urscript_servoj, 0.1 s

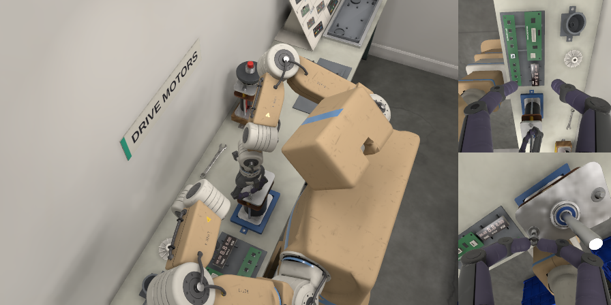R joints 121 -5 -106 113 -62 20 -27, 273 -35 193, 0 0 -100, -56 -83 0, 7, tips 0 -13 130, 0 11 130. L joints 144 31 -112 127 -69 40 5, 296 219 316, 0 0 -100, 100 1 0, 46, tips 0 31 146, 0 -31 146. Torso joints 487. Base. Camera 3 551 1388, 28 -48 -83, -89 -45 -4
servoj([2.1082, -0.0862, -1.8523, 1.9704, -1.0748, 0.3432, -0.4769]) # right
rq_move(240) # right
set_thumb([0.000, -0.013, 0.130]) # right
set_index([0.000, 0.011, 0.130]) # right
servoj([2.5178, 0.5490, -1.9542, 2.2087, -1.2003, 0.6939, 0.0805]) # left
rq_move(162) # left
set_thumb([0.000, 0.031, 0.146]) # left
set_index([0.000, -0.031, 0.146]) # left
set_torso([0.487])
set_base([0.000, 0.000, 0.0000])

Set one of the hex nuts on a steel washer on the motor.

servoj([2.0762, -0.0875, -1.8744, 1.9690, -1.0630, 0.3088, -0.4837]) # right
rq_move(255) # right
set_thumb([0.000, -0.011, 0.128]) # right
set_index([0.000, 0.006, 0.128]) # right
set_base([0.000, 0.000, 0.0001])
